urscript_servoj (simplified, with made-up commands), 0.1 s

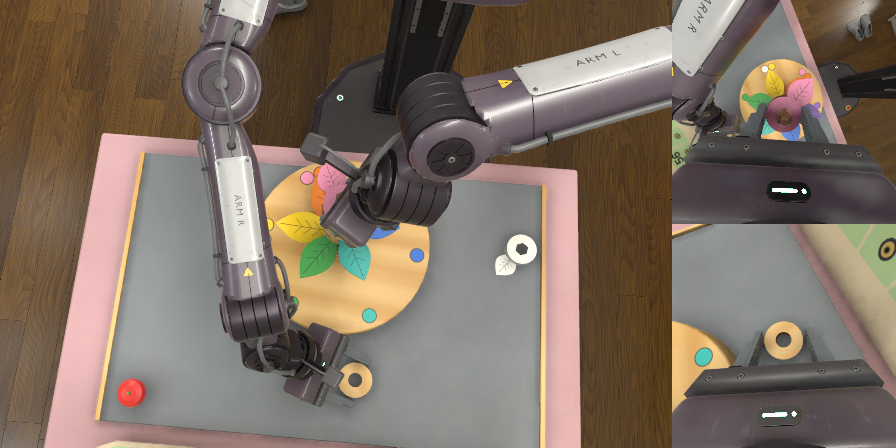R joints 73 13 -100 32 -39 36 46, 682 -52 29, 16 66 -74, 97 -24 0, 60. L joints 118 6 -107 83 -59 41 63, 464 -109 290, -15 -31 -94, -90 43 0, 49. Torso joints 760. Base. Camera 676 -86 1044, -24 -3 -97, -15 99 0
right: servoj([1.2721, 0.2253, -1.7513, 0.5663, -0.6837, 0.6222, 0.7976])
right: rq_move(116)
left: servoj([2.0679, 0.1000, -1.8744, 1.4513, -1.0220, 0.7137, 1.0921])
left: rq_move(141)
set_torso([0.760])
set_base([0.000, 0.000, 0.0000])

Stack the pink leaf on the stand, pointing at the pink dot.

right: servoj([1.2721, 0.2229, -1.7531, 0.5615, -0.6838, 0.6264, 0.7977])
right: rq_move(192)
left: servoj([2.0662, 0.0999, -1.8752, 1.4520, -1.0215, 0.7123, 1.0920])
left: rq_move(97)
set_base([0.000, 0.000, -0.0002])
